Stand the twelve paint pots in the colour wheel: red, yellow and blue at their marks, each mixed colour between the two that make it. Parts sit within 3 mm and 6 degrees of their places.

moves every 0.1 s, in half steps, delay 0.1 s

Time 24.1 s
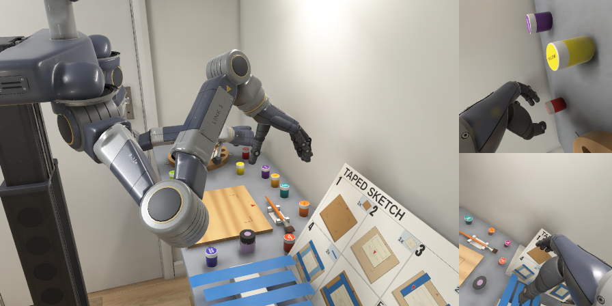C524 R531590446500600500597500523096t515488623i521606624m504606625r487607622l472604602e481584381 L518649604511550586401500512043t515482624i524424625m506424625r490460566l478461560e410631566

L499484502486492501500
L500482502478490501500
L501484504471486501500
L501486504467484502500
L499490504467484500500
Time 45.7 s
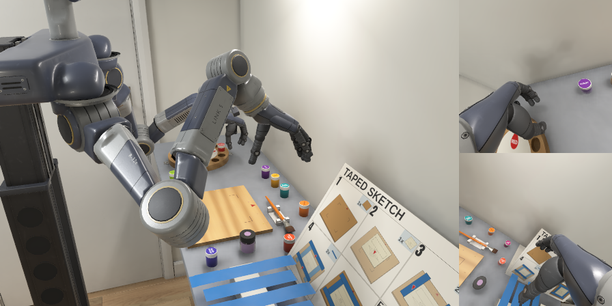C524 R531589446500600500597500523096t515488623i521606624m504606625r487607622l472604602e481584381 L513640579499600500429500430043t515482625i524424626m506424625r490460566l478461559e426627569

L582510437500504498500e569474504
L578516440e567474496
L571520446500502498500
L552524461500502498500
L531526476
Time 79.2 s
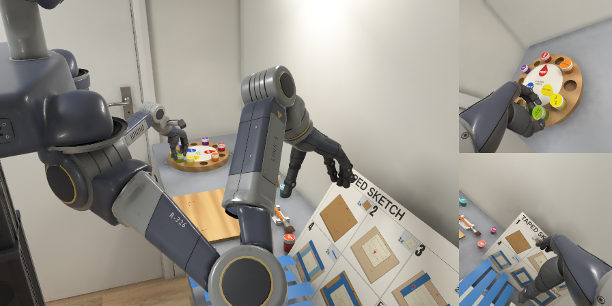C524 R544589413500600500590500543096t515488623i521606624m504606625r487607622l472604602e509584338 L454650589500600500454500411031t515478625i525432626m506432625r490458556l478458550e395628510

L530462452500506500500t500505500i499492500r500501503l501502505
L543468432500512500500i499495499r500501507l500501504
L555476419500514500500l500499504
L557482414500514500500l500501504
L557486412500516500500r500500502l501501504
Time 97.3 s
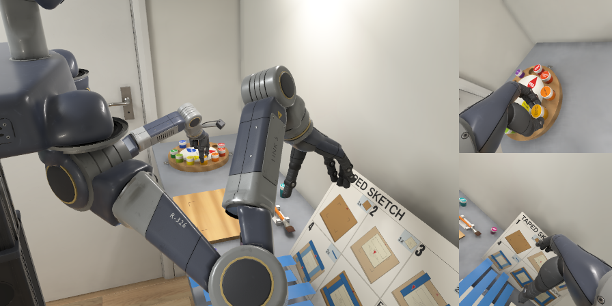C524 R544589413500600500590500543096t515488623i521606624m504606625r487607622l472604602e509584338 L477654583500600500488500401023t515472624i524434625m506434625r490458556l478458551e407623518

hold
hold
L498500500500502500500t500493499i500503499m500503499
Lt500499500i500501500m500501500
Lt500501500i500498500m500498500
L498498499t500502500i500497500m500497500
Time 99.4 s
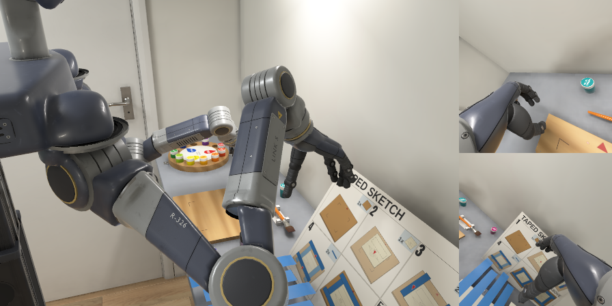C524 R544590413500600500590500543096t515488623i521606624m504606625r487607622l472604602e509584338 L515639534503600508458508409042t515482624i524425625m506425625r490460566l479461560e428620516

L564498415503516497500e556480486
L564500415503516497500e557480480
L561500413501516498500e557480474
L562500415501516498500e557478470
L564502415503516497500e558476466
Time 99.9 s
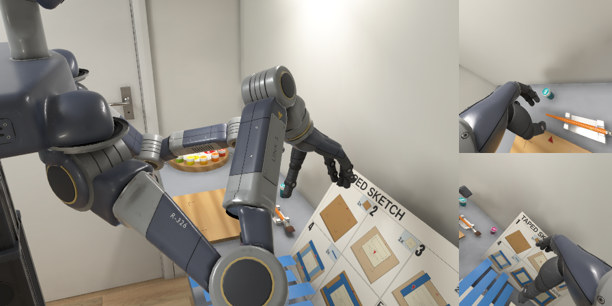C524 R544589413500600500590500543096t515488623i521606624m504606625r487607622l472604602e509584338 L535639508506599510444511418042t515482624i524425625m506425625r490460566l479461560e446613510

L564504415503516495500e557474462
L563506413503516495500e553474456
L562506415503514497500e554472450
L560510416501514498500e551470447
L559514420501516496500
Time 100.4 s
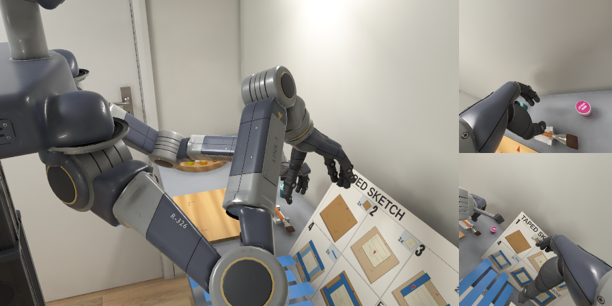C524 R544590412500600500590500543096t515488623i521606624m504606625r487607622l472604602e509584338 L551641487509599512435515426042t515482624i524425625m506424625r490460566l479461560e458607500

L556518425501514496500
L540522443501510498500
L525522465501508498500
L509514487
hold
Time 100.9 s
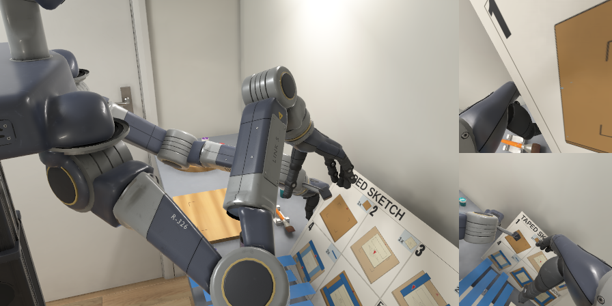C524 R544590412500600500590500543096t515488623i521606624m504606625r487607622l472604602e509584338 L563647471512598512428517433042t515482624i524425625m506424625r490460566l479461560e467601485

hold
hold
L496512501500506500500
L497526503500510500500
L497534503500508498500
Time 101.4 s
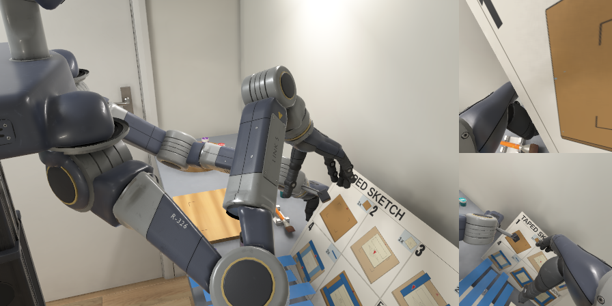C524 R544590412500600500590500543096t515488623i521606624m504606625r487607622l472604602e509584338 L563650471513599512425517436042t515482624i524425625m506424625r490460566l479461560e466603486

L497534503t500496500i500504500m501504500
L497524503t500495500i500505500m501505500
L496514501500500500500t500495500i500505500m500505500
Lt500496500i500505500m500505500
L498502500t500496500i500505500m500505500
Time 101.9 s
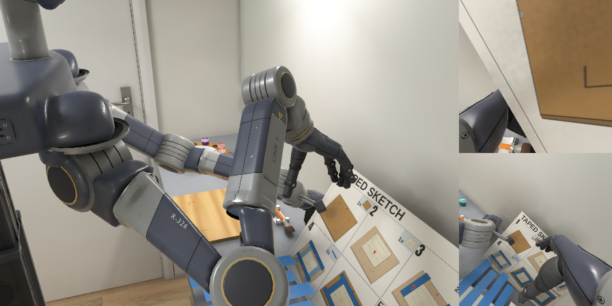C524 R544590412500600500590500543096t515488623i521606624m504606625r487607622l472604602e509584338 L563656472513598511424517437030t515476624i524431625m506431625r490460566l479461560e465605486

Lt500496500i500505500m500505500
Lt500499500i500505500m500505500
L496498501t500498500i499501500m500501500
Lt501492498i499502499m500503498r500500499l500500499
L496496501t501485496i499504498m500505497r500500497l500500497
L493476506t501485496i499506498m499506497l501500497
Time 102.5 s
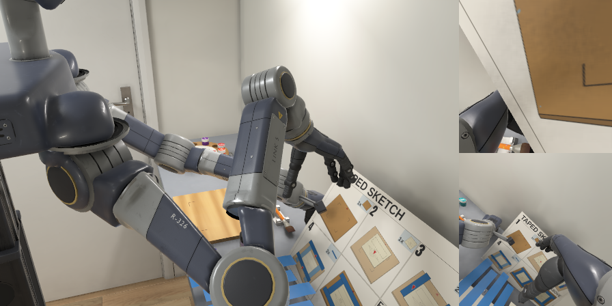C524 R544590412500600500590500543096t515488623i521606624m504606625r487607622l472604602e509584338 L563656472513598511424517437026t515475625i524434625m506434625r490460565l479461560e465605486

L490454517i499507499m499507498r500500497
L477446542500496500500r500500497l501499498e490498544
L463446569500494500500i499507498m500507498l500500498e477506559
L455454585500494500500r500500497l500500498e464514564
L452464592500494500500l500500498e459516561
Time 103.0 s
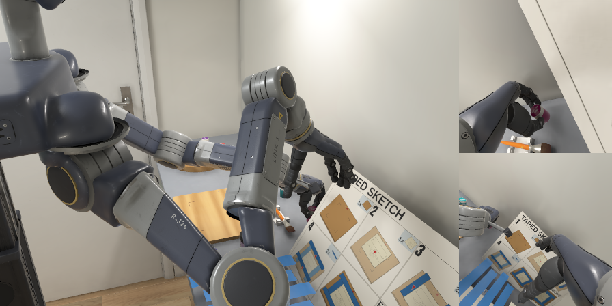C524 R544590412500600500590500543096t515488623i521606624m504606625r487607622l472604602e509584338 L559646480513598512426518435023t515473624i524435626m506435625r491460561l479460555e462605495

L451474594500492500500r500499497l500499498
L451478594500492500500
L451480596500492502500l500499498
L451482596500492502500r499499499e453510544
L451486596500492500500e453510542
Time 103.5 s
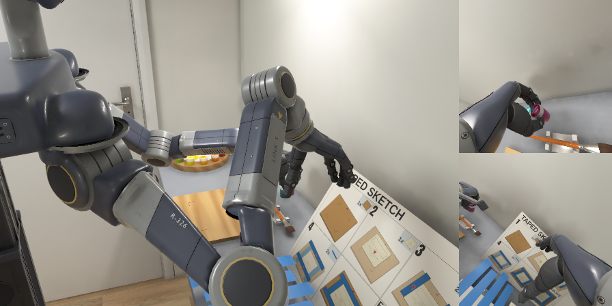C524 R544590412500600500590500543096t515488623i521606624m504606625r487607622l472604602e509584338 L545638508512598512431517430023t515473624i524435625m506435625r491459557l479459552e446611512

L449488597500494500500e451510536
L449490597500494500500r500498499l500499499e452510530
L451490596500492500500e455506527
L451492596500492500500e457506525
L449492597500492500500e458504522
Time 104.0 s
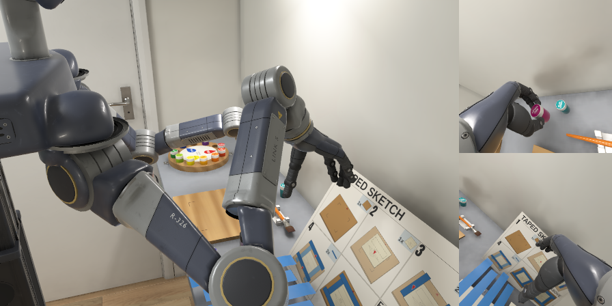C524 R544590413500600500590500543096t515488623i521606624m504606625r487607622l472604602e509584338 L532635534512598513436517425023t515473624i524435625m506435625r490457556l478458551e433614520

L449494597500492500500e460502520
L451496594500492500500e461498518
L451498596502492500500e465496517
L449498597502492500500e467496518
L449498597500492500500
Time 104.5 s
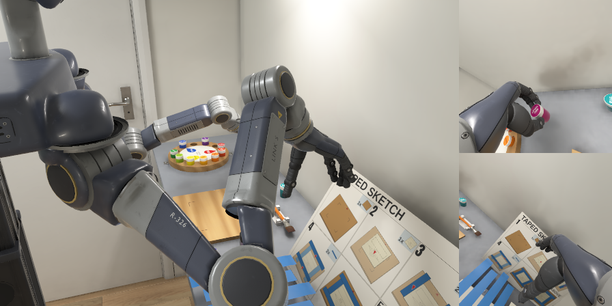C524 R544589413500600500590500544096t515488623i521606624m504606625r487607622l472604602e509584338 L519635561511598514441518421023t515473624i524435625m506435625r490457556l478458551e422614525

L451498594500494500500t500486497
L451500594500494500500
L449502595500492500500
L449504597502492500500e482480521
L451506596502492500500e485476522
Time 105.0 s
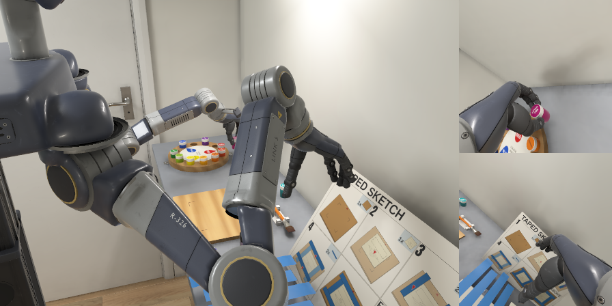C524 R544589413500600500590500543096t515488623i521606624m504606625r487607622l472604602e509584338 L507635584510599514446517418023t514473624i523435625m506435625r490457556l478458551e417612529

L451508594502492500500e491478521
L450510592500492500500e494476520
L450514592500492500500
L454518591502494500500
L459526578502494500500
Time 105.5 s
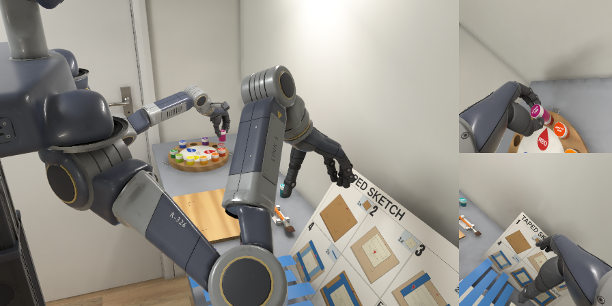C524 R544589413500600500590500543096t515488623i521606624m504606625r487607622l472604602e509584338 L492639613508599515453517413023t514473624i523435625m506435625r490457556l478458551e414604535

L468532557
L483536531502498500500
L494534510502498500500
L500522498
L499506496
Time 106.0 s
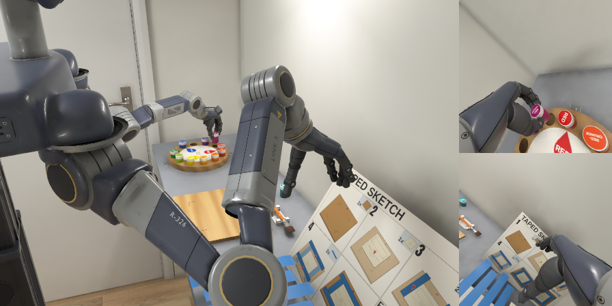C524 R544589413500600500590500543096t515488623i521606624m504606625r487607622l472604602e509584338 L487648624508599515455517412023t514473624i523435625m506435625r490457556l478458551e417602536

hold
hold
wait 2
L499498496
L501498496
hold
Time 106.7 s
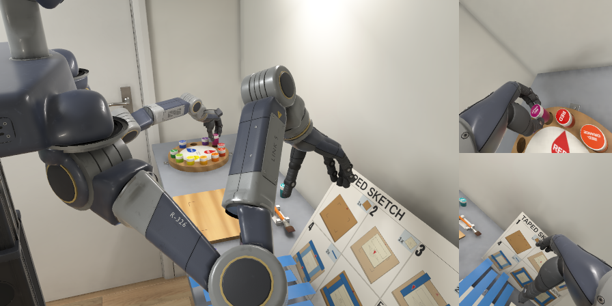C524 R544589413500600500590500543096t515488623i521606624m504606625r487607622l472604602e509584338 L487649624508598516455518412023t514473624i523435625m506435625r490457556l478458551e417603536

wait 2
L499498496
L499500494
L499502496
L500504498
L500510498
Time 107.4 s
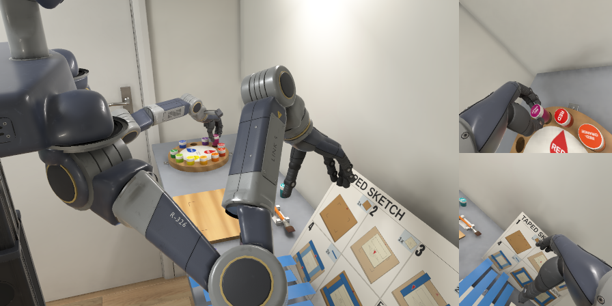C524 R544589413500600500590500543096t515488623i521606624m504606625r487607622l472604602e509584338 L487649624508598516455518412023t514473624i523435625m506435625r490457556l478458551e417603536

L497518497
L497522497
L498520499
L498512499
hold
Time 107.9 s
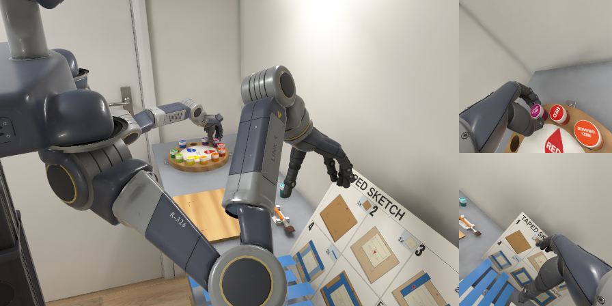C524 R544589413500600500590500543096t515488623i521606624m504606625r487607622l472604602e509584338 L487654624508598516455517412023t514473624i523435625m506435625r490457556l478458551e418604535

hold
L500498498500502500500t500489497i500505499m500505498
Lt500496499i500502499m500502499
Lt500501500i500499500m500499500
L498496499t500502500i500498500m500498500
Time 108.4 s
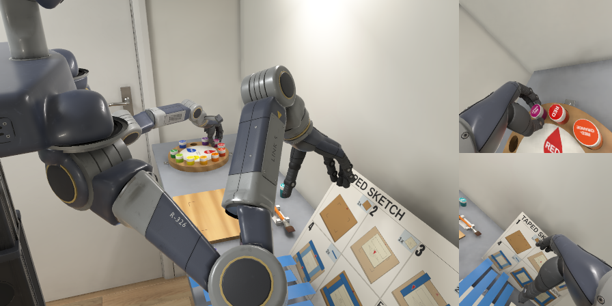C524 R544589413500600500590500543096t515488623i521606624m504606625r487607622l472604602e509584338 L487654624508598516454517413025t514474624i524434625m506434625r490457556l478458551e418604535

L497478497t500503500i500497500m500497500
L502460491500498500500t500504500i500496500m500496500
L516452472498498500500t501507500i500492500m500492500r500502504l500502504e493496504
L531456449r500501504l500501503
L542464428496500501500t501503500r500502506l501502505
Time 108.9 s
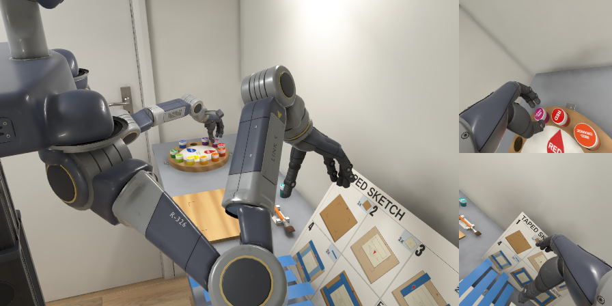C524 R544589413500600500590500543096t515488623i521606624m504606625r487607622l472604602e509584338 L490647620508599515455517412039t514481624i524427625m506426625r490458558l478459553e416604535

L552472416494500501500r500500504l500500503
L555478411495500503500r500500503l500500503
L555484411r500500502l500500502e524506490
L555488411497502503500r500500502
L555490411495502503500r500500502l501500501
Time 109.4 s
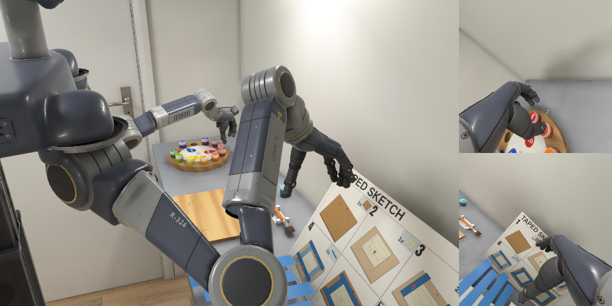C524 R544589413500600500590500543096t515488623i521606624m504606625r487607622l472604602e509584338 L504641597506599512455513412043t515482624i524425625m506424625r490459564l478460558e420608531

L557492410494500501500l501500501
L555494411494500501500r500501501
L555496411495500503500r500501501l500501501e542494488
L555498411497500503500e544490487
L555498413496500501500e549492482
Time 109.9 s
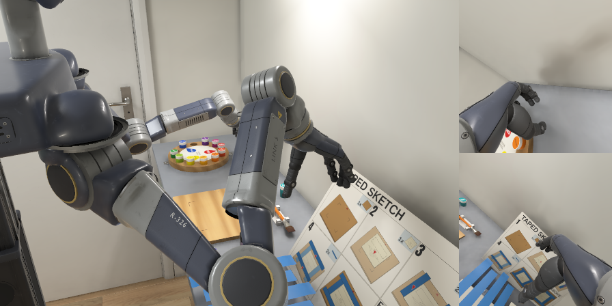C524 R544590413500600500590500543096t515488623i521606624m504606625r487607622l472604602e509584338 L518639575504600508455509411043t515482624i524425625m506424625r490460566l479460559e429608528

L555500413494500501500e553490479
L555502413e554488477
L555504411497500503500
L553508411495500503500
L553510413494502501500
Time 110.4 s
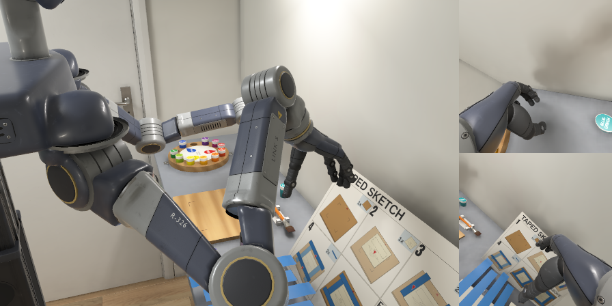C524 R544589413500600500590500543096t515488623i521606624m504606625r487607622l472604602e509584338 L535640549501600504455504411043t515482624i524425625m506424625r490460566l479461559e445605520

L552516416496502501500
L547520423496500501500
L535522442
L520524464
L507516486
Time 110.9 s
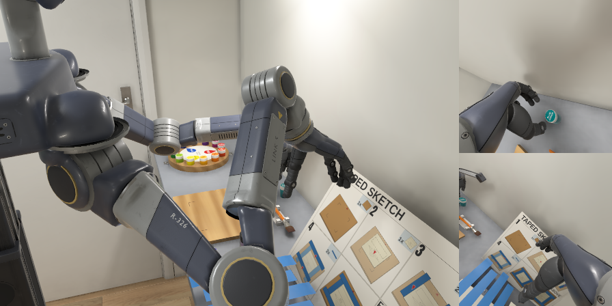C524 R544590412500600500590500543096t515488623i521606624m504606625r487607622l472604602e509584338 L547645530500600501454501411043t515482624i524425625m506424625r490460566l479461559e455603511

hold
hold
L496498501
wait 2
L496498501
L495498503
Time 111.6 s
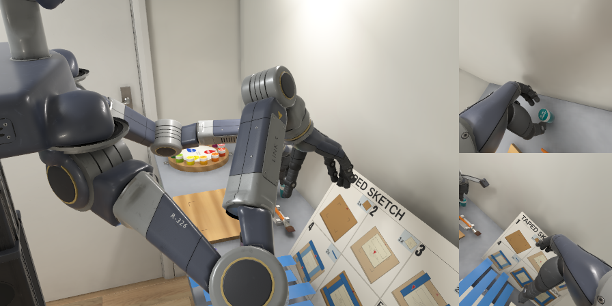C524 R544590412500600500590500543096t515488623i521606624m504606625r487607622l472604602e509584338 L548647528500600500454501411043t515482624i524425625m506424625r490460566l479461559e456603510

hold
L496500501
hold
hold
L496510501498500500500
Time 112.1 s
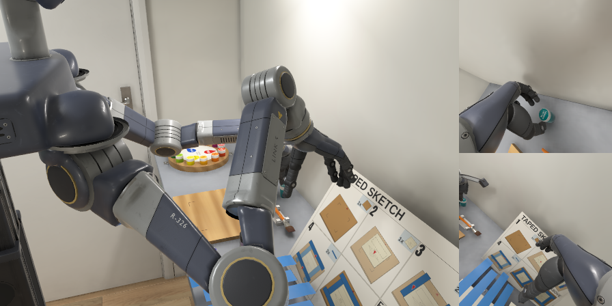C524 R544590413500600500590500543096t515488623i521606624m504606625r487607622l472604602e509584338 L548647528500600500454501411043t515482624i524425625m506424625r490460566l479461559e456603510

L496522501
L496530501e500500498
L498532500t500495500i500503500m500504500
L496526501i500504500m500505500
L498516499t500495500i500504500m500505500
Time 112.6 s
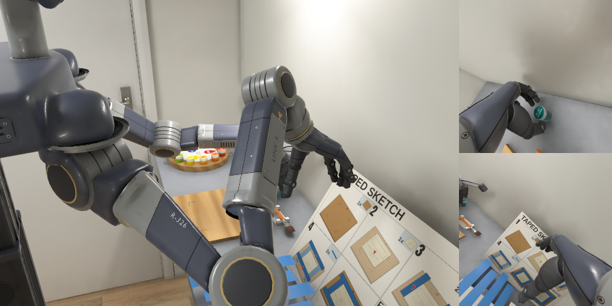C524 R544590413500600500590500543096t515488623i521606624m504606625r487607622l472604602e509584338 L548654528500600500454500411039t515480624i524426625m506426625r490460566l479461559e456604509

L498506500t500496500i500504500m500505500
Lt500496500i500504500m500505500
Lt500496500i500504500m500505500
Lt500495500i500504500m500505500
Lt500500499i500504500m501500500
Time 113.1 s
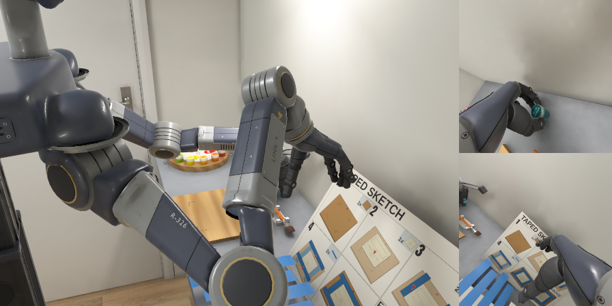C524 R544590413500600500590500543096t515488623i521606624m504606625r487607622l472604602e509584338 L548656528500600500454500411026t515474625i524433625m506434626r490460566l479461559e455604509

Lt500499499i499500500m500501499
L496494501t500492498i499501499m500504498r500500499
L493478504500498500500t501487497i499503499m500506498r500500497l501500497
L484458510500496500500t501486497i500505499m500507498
L462448530500490500500i500506499r500500497
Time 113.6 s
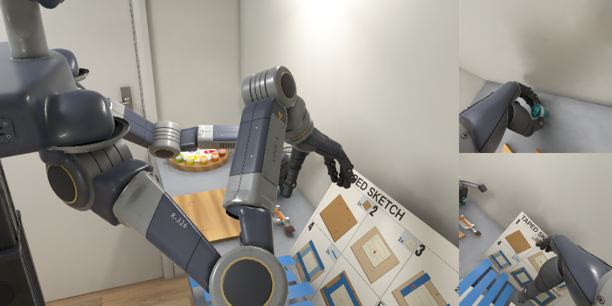C524 R544590412500600500590500543096t515488623i521606624m504606625r487607622l472604602e509584338 L546651529500600500456500410024t515472624i524433625m506434625r490460564l479461557e455604510

L439448548500482500500r500500497l501500497
L426458559500476500500t501487497m499508497r500500497
L421468564500476500500i499506498r500500497l500500498e457510535
L419476567500474500500r500500497l500500498e457510533
L417480567500474502500t501486496l500499498
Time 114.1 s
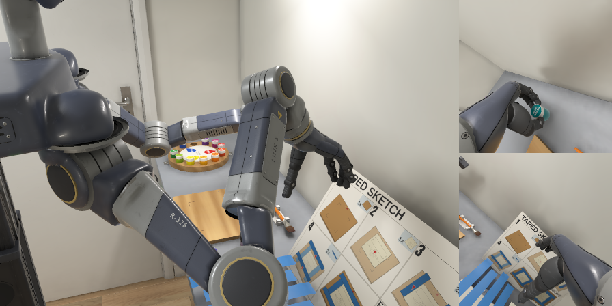C524 R544589413500600500590500543096t515488623i521606624m504606625r487607622l472604602e509584338 L530641543501600500472500404023t515472624i524434625m506434625r491460560l479461554e446607518

L417484567500474502500
L417486567500474500500r499499498l500499499
L417488565500474500500
L417490565500474500500e460504520
L417492567499474502500r500498499l500499499
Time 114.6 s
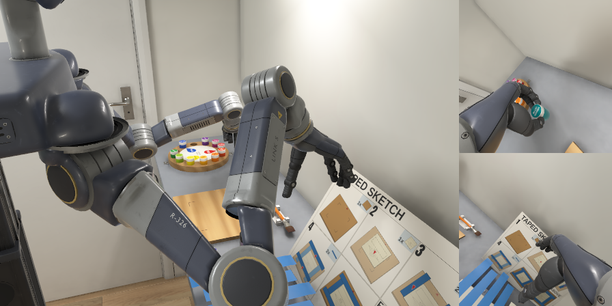C524 R544589413500600500590500543096t515488623i521606624m504606625r487607622l472604602e509584338 L506638563501600500499500400023t515472624i524434625m506434625r490459557l479460552e431611524

L417494567500474502500
L417496567500474500500
L417496567500474500500
L417496567500474500500
L417500565500474500500e469494516
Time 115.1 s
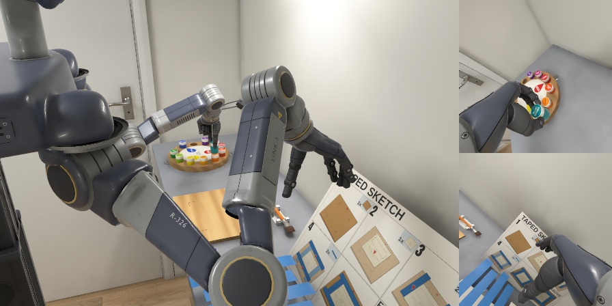C524 R544589413500600500590500543096t515488623i521606624m504606625r487607622l472604602e509584338 L484636582501600500524500403023t515472624i524434625m506434625r490458556l478459551e421612527

L417502565500474502500
L417502567500474502500
L417504567500474500500
L419506565502474500500
L419510565502474500500
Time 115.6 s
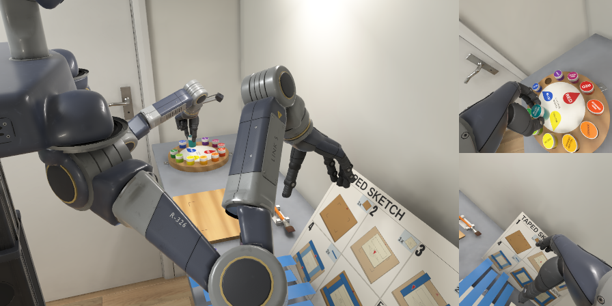C524 R544589413500600500590500543096t515488623i521606624m504606625r487607622l472604602e509584338 L461638600500600500547500412023t515472624i524434625m506434625r490458556l478459551e414610531

L420516562502474500500e481484517
L433522553502478500500
L450528539500486500500
L474530519500492500500
L491530504
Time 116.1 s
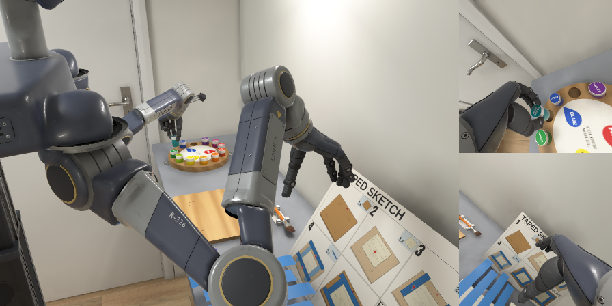C524 R544589413500600500590500543096t515488623i521606624m504606625r487607622l472604602e509584338 L446645613501600499561499421023t515472624i524434625m506434625r490458556l478459551e410608533

L500520498
hold
hold
Lt500487497r500499500
hold
hold
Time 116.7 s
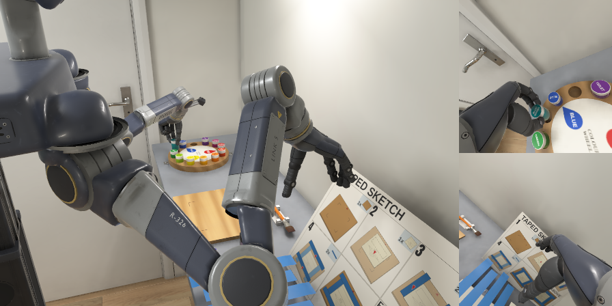C524 R544589413500600500590500543096t515488623i521606624m504606625r487607622l472604602e509584338 L446648613500600500561500421023t515472624i524434625m506434625r490458556l478459551e411609533

L499498496
L501498496
hold
hold
hold
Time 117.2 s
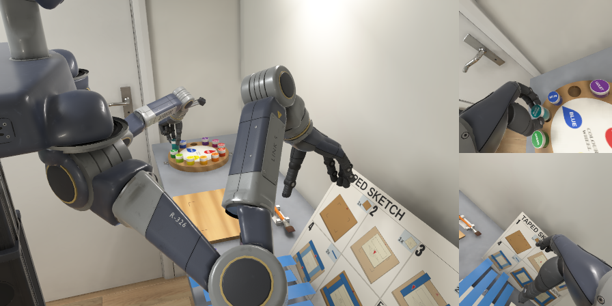C524 R544589413500600500590500543096t515488623i521606624m504606625r487607622l472604602e509584338 L446648612500600500561500421023t515472624i524434625m506435625r490457556l478459551e411609532

L500502498
L499508496
L499514496
L500518498
L500520498
L498520499
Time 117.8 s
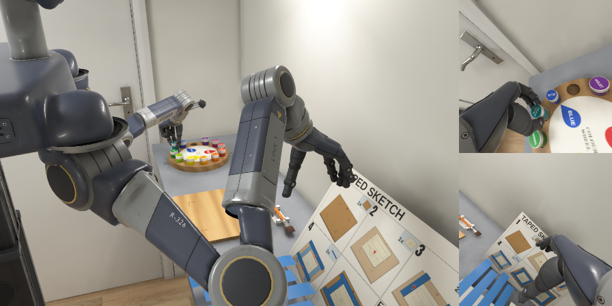C524 R544589413500600500590500543096t515488623i521606624m504606625r487607622l472604602e509584338 L447652612500600500561500421023t515472624i524434625m506435625r490457556l478459551e411610531

L498512499
hold
hold
Lt500489497i499504499m500506498
L498498499500502500500t500496499i500502499m500502499
Lt500501500i500499500m500499500
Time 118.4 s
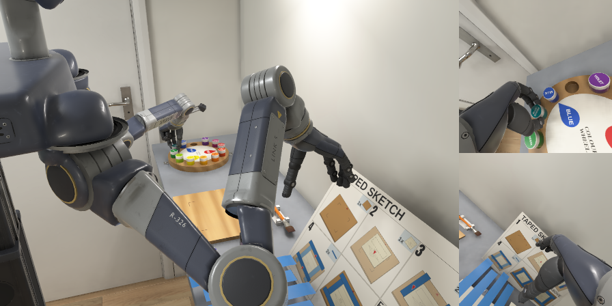C524 R544589413500600500590500543096t515488623i521606624m504606625r487607622l472604602e509584338 L446654612500600500561500421024t515473624i524434625m506434625r490457556l478459551e411611531

L500496498t500502500i500498500m500498500
L499478496t500503500i500497500m500497500
L502460489t500504500i500496500m500496500
L506452466500510500500t500507500i500493501m500492500r500502503l500500503
L514454437500522500500r500503504l500501503e473524480
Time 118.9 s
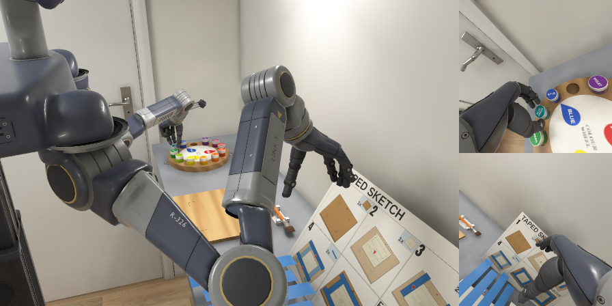C524 R544589413500600500590500543096t515488623i521606624m504606625r487607622l472604602e509584338 L447648611500600500560500420033t515477624i524429625m506430625r490457556l478459551e411610531

L521464415500530500500r500502506l501502506e466536469
L524472402500534500500m501499500e470540462
L524480395498536500500l500500503
L526482395498538500500r500500502l500500502
L527486397498538500500r500500502l500500502
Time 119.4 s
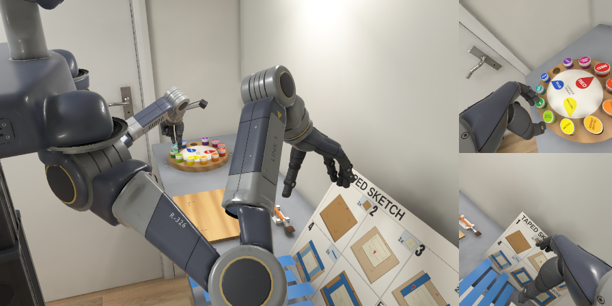C524 R544589413500600500590500543096t515488623i521606624m504606625r487607622l472604602e509584338 L454640584501600500530500405042t515482624i524425626m507424625r490460563l478460558e402622519

L525490397500538500500r500500502e485528456
L524492395500536500500r500500502e486524458
L526492395498536500500
L527494397498538500500
L525496397499538502500
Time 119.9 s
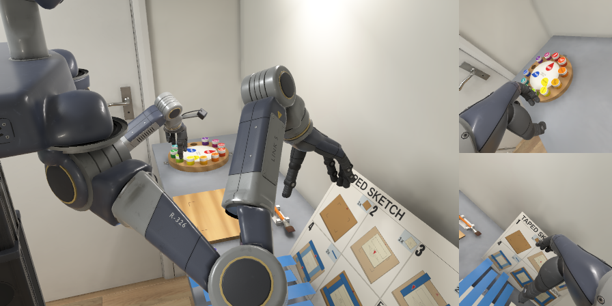C524 R544589413500600500590500543096t515488623i521606624m504606625r487607622l472604602e509584338 L461637558501600500499500400043t515482624i524425626m507424625r490460566l479461559e399628509

L525496397498538500500
L525496397498538500500e496516460
L525498397500536500500e497512462
L525498397500536500500e500512459
L525500399498536500500e502512458
